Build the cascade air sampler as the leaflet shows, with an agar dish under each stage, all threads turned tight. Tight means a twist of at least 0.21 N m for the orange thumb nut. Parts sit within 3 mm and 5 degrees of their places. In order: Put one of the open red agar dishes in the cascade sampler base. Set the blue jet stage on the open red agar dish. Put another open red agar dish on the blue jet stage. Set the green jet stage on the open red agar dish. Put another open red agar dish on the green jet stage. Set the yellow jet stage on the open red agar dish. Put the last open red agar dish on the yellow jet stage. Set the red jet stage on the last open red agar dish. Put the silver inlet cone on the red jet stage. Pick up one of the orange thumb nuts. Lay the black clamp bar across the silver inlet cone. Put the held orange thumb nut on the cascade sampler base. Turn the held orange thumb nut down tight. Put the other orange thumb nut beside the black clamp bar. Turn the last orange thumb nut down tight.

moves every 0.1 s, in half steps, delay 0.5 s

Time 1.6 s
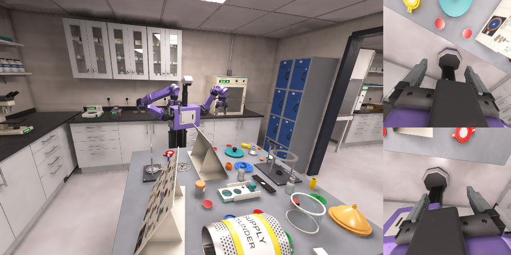C518 R465585597500600500414500448094e391567610 L571586610500600500414500448094e566540693

hold
R500496500 L500496500
R500486500e500486500 L500486500e500486500
R500470500e500470500 L500470500e500468500
R500452500e500452500 L500452500e500452500
R500438503e500440503 L499438502e498446499
R500432503e502436504 L499432502e497444498
R499436502e502440504 L500438500e498444499
R500444500e500444500 L502444501e500446500
R500448500e500448500 L500448500e500446500
R501448498e500448500 L500446500e500448500
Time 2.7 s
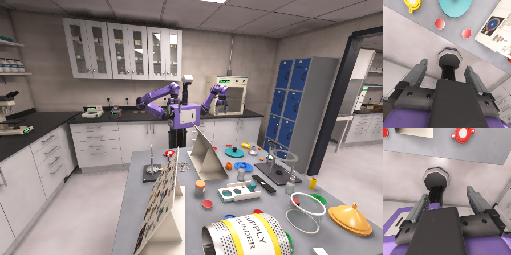C518 R465580597500600500414500448094e391561610 L572581610500600500414500448094e566534693

R500448500e500448500 L500448500e500448500
R500448500e500448500 L500448500e500448500
R500448500e500448500 L500448500e500448500
R500450500e498450499 L500450500e500448500
R500456500e498454496 L500456500e502448501
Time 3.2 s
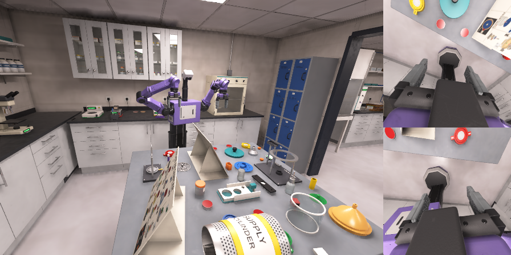C518 R465567597500600500414500448094e391548610 L571568610500600500414500448094e565522693

R500470500e496468495 L500472500e503458502
R500486500
hold
hold
hold
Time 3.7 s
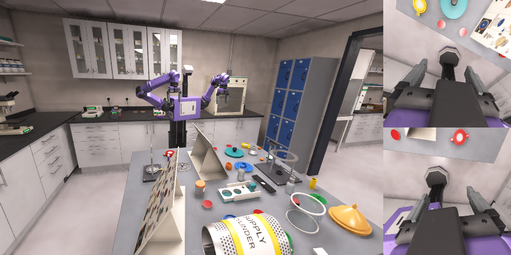C518 R465556597500600500414500448094e391538610 L571557610500600500414500448094e565511693

hold
hold
R500500500
R506506492500504500500
R516520482500512500500
R529538469500522503500e522512471
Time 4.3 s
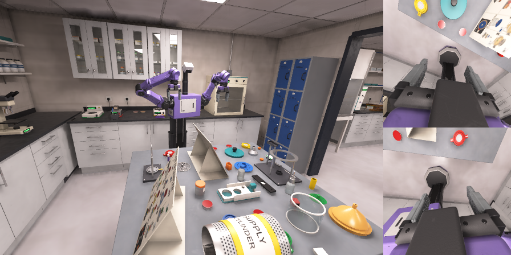C518 R465554597500600500414500448094e391536609 L571555610500600500414500448094e566508693

R540554458500530503500e530520460
R549568449500536503500e536530452
R552578444500538500500e536536452
R553580447498538499500e534542453
R547576455498534496500e529542459
R537564465498528496500e521538469
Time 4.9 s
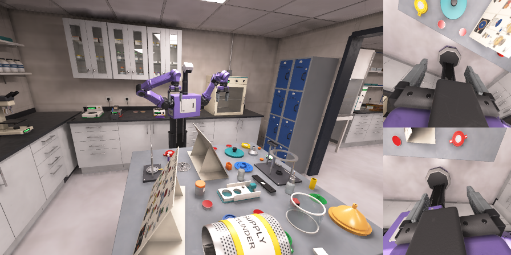C518 R469559593499600500410499457094e394537606 L571555610500600500414500448094e566508693

R525546477498518496500e513528480
Re506518489
R505508496498504499500
hold
hold
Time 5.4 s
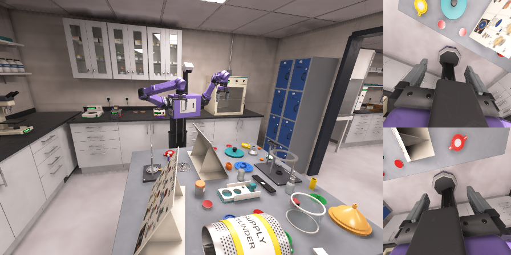C518 R479574583499600501402499481094e401545597 L571555610500600500414500448094e566508693

hold
hold
L498502499500502500500
L492506497504510498500
L483514489505520496500e509512479
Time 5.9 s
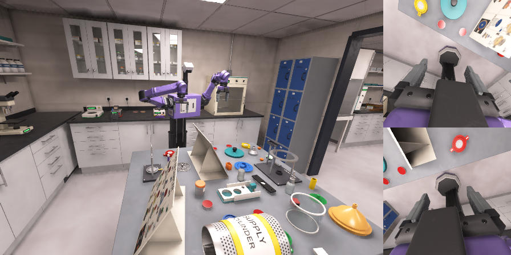C518 R481578581500600500401500486094e402547595 L571555610500600500414500448094e566508693

L472524481509534494500e514522465
L461534472510548493500e521534453
L453540466513560493500e520544440
L449540461513568493500e524554433
L447540457512574494500e525564428
L448538453507576498500e526574427
R500500500 L455536450503574502500e526582429
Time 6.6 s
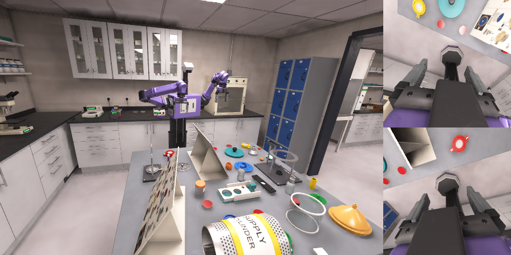C518 R481577582500600500401500486094e402547595 L568557608502600503408504460094e567511688

L466532449501570506500e525588434
L480528450497564508500e523592440
L496528452496556509500e522594449
L511528456494548511500e519590459
L522530461494538511500e517586465
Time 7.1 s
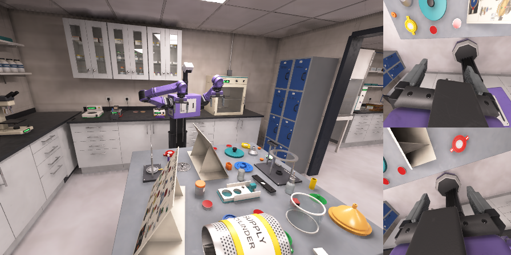C518 R481578581500600500401500486094e402547595 L557566599510599509401509511094e572525674

L527532468494528511500e513578473
L528530476496520509500e512568481
L526526482497514508500e508552486
L518520489498510506500e506536492
Le502520494
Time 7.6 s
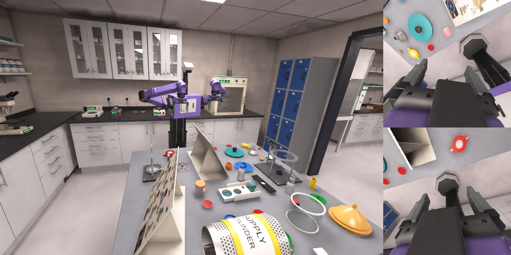C518 R481578581500600500401500486094e402547595 L555572589506600503414504551094e577544663

L504504498
hold
L500500500
hold
hold
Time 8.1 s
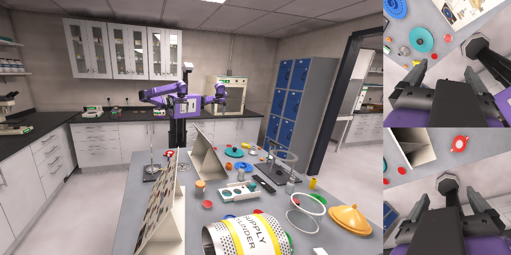C518 R481578581500600500401500486094e402547595 L560577584500600500422500562094e578554660

L500528500500500500478e510510503
L500560500e523518510
L502594501e533536515
L502612501e533552513
L502624501e528570509
L500626500e521578506
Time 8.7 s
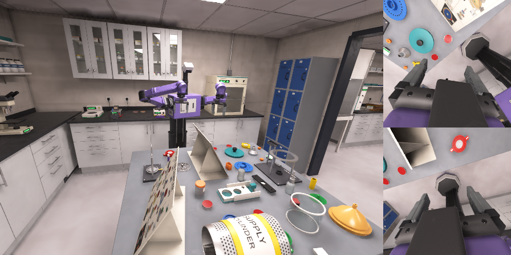C518 R481578581500600500401500486094e402547595 L561578584500600500422500563094e578555660

Re500500500 L499626502e517578508
L499626502e513574510
L499626502e507572508
L502628501e503572510
L502626501e497572508
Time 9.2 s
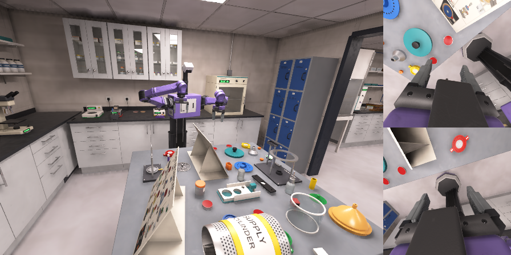C518 R481578581500600500401500486094e402547595 L561598584500600500422500563072e584566662

L502624501500500500500e494566508
L499612502e491558508
L499594502e491546506
L499570502e492534504
L500548500
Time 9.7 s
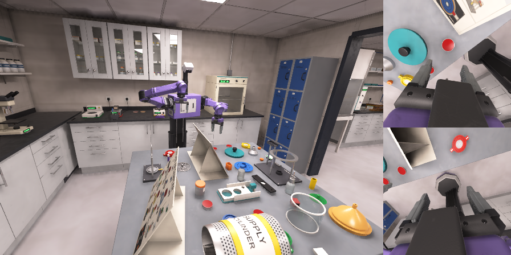C518 R481577581500600500401500486094e402547595 L561625584500600500422500563072e586582664

L500526500
hold
hold
hold
hold
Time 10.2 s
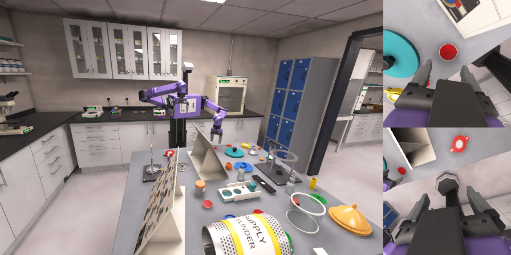C518 R481578581500600500401500486094e402547595 L561646584500600501422500563072e584591665

L490528490
L483552482
L482562481
L491548488e476522492
L498528496
L499514502
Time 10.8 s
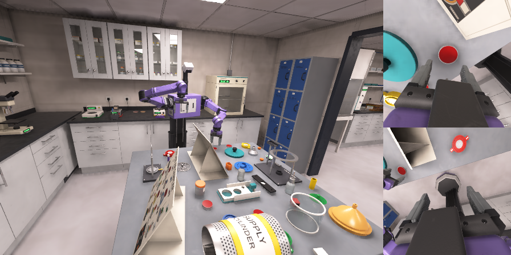C518 R481578581500600500401500486094e402547595 L561649584500600500422500563072e583592665

hold
hold
hold
L500500500500500500480
hold
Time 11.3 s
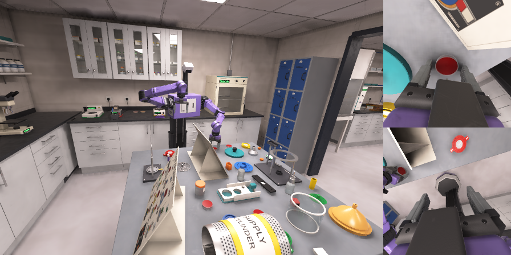C518 R481578581500600500401500486094e402547595 L558658582500600500422500563072e578596663

hold
hold
L500494500
L500466500500500500496
L500434503
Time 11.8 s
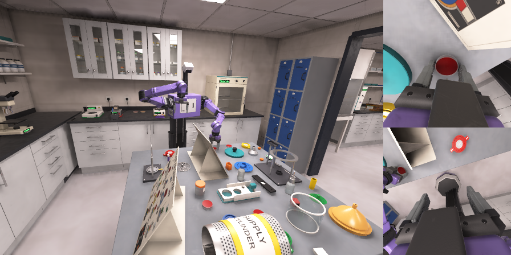C518 R481578581500600500401500486094e402547595 L558658582500600500422500563055e578596663

L505400516500496500500e534464511
L509384534500492500500
L516380555500486500500
L521382571502482501500e569444545
L524386581502480501500e569444555
L525386587503478500500e564440558
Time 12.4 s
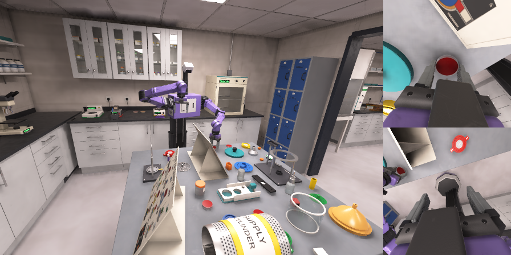C518 R481578581500600500401500486094e402547595 L558652582500600500422500563055e581592663

L525386587503478500500
L523386588503478500500
L523386588504478501500
L525386589504478501500e537424566
L525386587503478502500
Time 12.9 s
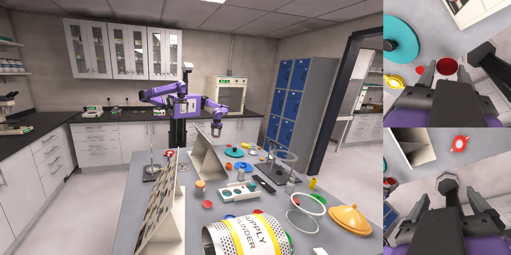C518 R481578581500600500401500486094e402547595 L562628594500600499416501554055e595581673

L526388585502478501500
L522398577502480501500
L519412567503484500500
L510442546503490500500e507466538
hold
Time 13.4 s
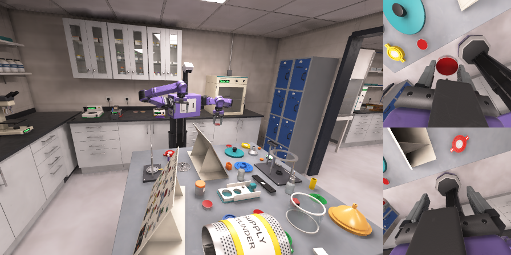C518 R481578581500600500401500486094e402547595 L567604612500600499408501540055e605565687

hold
hold
L501500498
hold
B500500498
